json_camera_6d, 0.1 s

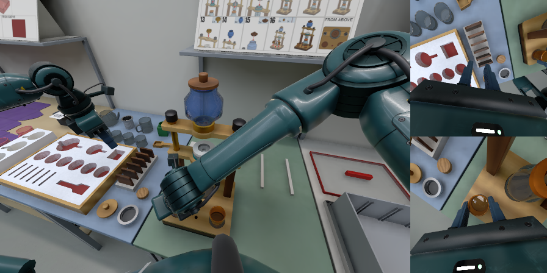R -81 191 436, -21 49 85, 86 -32 40, 42. L -295 16 477, 15 67 72, 67 47 -58, 25. Base. Head 6 39. Camera 1276, 0 -78 -63
{"right": {"position": [-0.081, 0.191, 0.436], "rotation": [-0.464, -0.812, 0.354, 0.860, -0.318, 0.399], "gripper": 0.042}, "left": {"position": [-0.295, 0.016, 0.477], "rotation": [0.727, -0.573, 0.379, 0.669, 0.468, -0.577], "gripper": 0.025}, "base": [0.000, 0.000, 0.000], "head": [0.104, 0.682]}

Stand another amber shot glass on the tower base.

{"right": {"position": [-0.081, 0.194, 0.438], "rotation": [-0.464, -0.812, 0.354, 0.860, -0.318, 0.399], "gripper": 0.032}, "left": {"position": [-0.295, 0.016, 0.477], "rotation": [0.727, -0.573, 0.379, 0.669, 0.468, -0.577], "gripper": 0.025}, "base": [0.000, 0.000, 0.000], "head": [0.103, 0.682]}
